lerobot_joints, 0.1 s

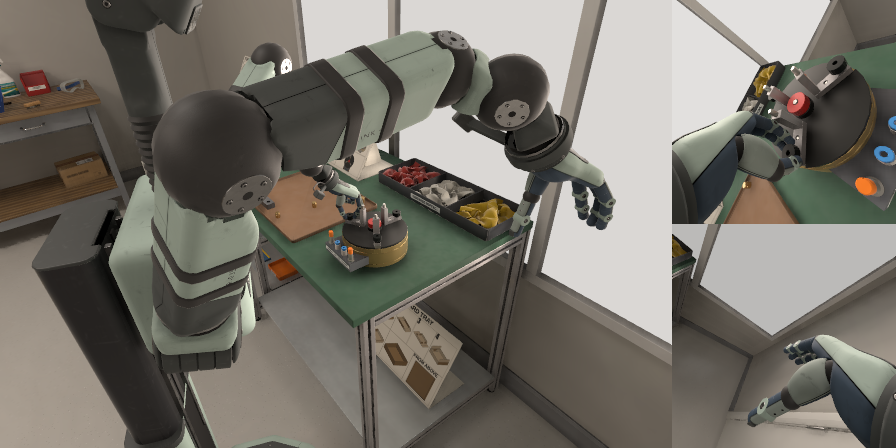R joints 168 24 26 92 45 -36 -29, 525 -249 458, 0 0 -100, 100 0 0, 81, tips 13 -10 103, 18 89 104, 3 89 105, -11 90 102. L joints 140 28 -37 121 -31 15 -45, 419 404 108, 0 0 -100, -100 1 0, 15, tips 13 -25 104, 19 -52 104, 5 -54 105, -8 -36 47. Torso joints 797. Base. Camera 180 -625 762, 16 83 -54, 97 -23 -7
{"right_j1.pos": 168.1, "right_j2.pos": 24.1, "right_j3.pos": 26.0, "right_j4.pos": 91.8, "right_j5.pos": 44.7, "right_j6.pos": -35.6, "right_j7.pos": -29.1, "right_grip.pos": 100, "right_thumb_x.pos": 12.5, "right_thumb_y.pos": -10.3, "right_thumb_z.pos": 103.3, "right_index_x.pos": 17.7, "right_index_y.pos": 89.0, "right_index_z.pos": 104.3, "right_middle_x.pos": 3.3, "right_middle_y.pos": 89.5, "right_middle_z.pos": 105.3, "right_ring_x.pos": -10.5, "right_ring_y.pos": 89.9, "right_ring_z.pos": 102.2, "left_j1.pos": 140.3, "left_j2.pos": 27.5, "left_j3.pos": -36.5, "left_j4.pos": 121.4, "left_j5.pos": -31.0, "left_j6.pos": 15.2, "left_j7.pos": -44.8, "left_grip.pos": 19, "left_thumb_x.pos": 12.7, "left_thumb_y.pos": -25.3, "left_thumb_z.pos": 103.8, "left_index_x.pos": 19.3, "left_index_y.pos": -51.9, "left_index_z.pos": 104.1, "left_middle_x.pos": 4.7, "left_middle_y.pos": -54.1, "left_middle_z.pos": 105.2, "left_ring_x.pos": -8.2, "left_ring_y.pos": -35.7, "left_ring_z.pos": 47.3, "t1.pos": 797.1, "forward.pos": 0.0, "left.pos": 0.0, "turn_left.pos": 0.0}

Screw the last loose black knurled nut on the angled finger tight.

{"right_j1.pos": 168.1, "right_j2.pos": 24.0, "right_j3.pos": 26.0, "right_j4.pos": 91.8, "right_j5.pos": 44.7, "right_j6.pos": -35.6, "right_j7.pos": -29.1, "right_grip.pos": 100, "right_thumb_x.pos": 12.5, "right_thumb_y.pos": -10.2, "right_thumb_z.pos": 103.3, "right_index_x.pos": 17.8, "right_index_y.pos": 89.0, "right_index_z.pos": 104.3, "right_middle_x.pos": 3.3, "right_middle_y.pos": 89.5, "right_middle_z.pos": 105.3, "right_ring_x.pos": -10.6, "right_ring_y.pos": 89.9, "right_ring_z.pos": 102.2, "left_j1.pos": 140.3, "left_j2.pos": 27.8, "left_j3.pos": -36.8, "left_j4.pos": 121.0, "left_j5.pos": -31.1, "left_j6.pos": 14.8, "left_j7.pos": -45.0, "left_grip.pos": 1, "left_thumb_x.pos": 11.7, "left_thumb_y.pos": -32.2, "left_thumb_z.pos": 101.8, "left_index_x.pos": 19.3, "left_index_y.pos": -49.9, "left_index_z.pos": 103.1, "left_middle_x.pos": 4.7, "left_middle_y.pos": -50.1, "left_middle_z.pos": 103.2, "left_ring_x.pos": -8.1, "left_ring_y.pos": -35.3, "left_ring_z.pos": 47.2, "t1.pos": 797.2, "forward.pos": -0.1, "left.pos": 0.1, "turn_left.pos": 0.0}
